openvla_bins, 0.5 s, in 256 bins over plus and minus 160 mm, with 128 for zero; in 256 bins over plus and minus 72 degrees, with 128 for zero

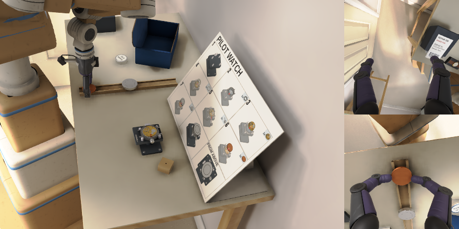R -289 -89 1208, -8 70 71, -8 -72 69, 39, tips 0 -28 130, 0 27 130. L -402 -658 1462, -8 70 71, 59 60 -53, 126, tips 0 75 146, 0 -74 147. Base. Camera 1693, 8 -70 -71

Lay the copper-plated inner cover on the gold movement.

129 120 119 128 127 127 48 128 129 128 128 127 128 128 128 128 128 128 128 255 128 128 128 128 128 128 128 128 128
